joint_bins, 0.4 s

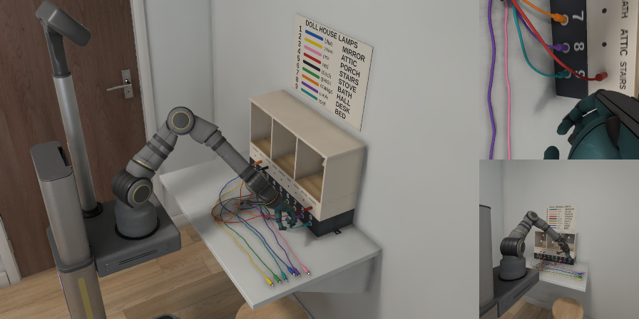R joints -17 43 -49 106 -92 -20 58, 515 -231 93, -3 -58 -82, 94 25 -22, 9, tips 15 24 90, 14 55 92, 6 37 62. Torso joints 558. Base. Camera -234 -1272 1189, 40 74 -54, 88 -47 0

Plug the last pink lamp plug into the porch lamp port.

163 167 134 92 141 133 146 29 128 128 128 128 128 128 128 128 128 128 128 128 128
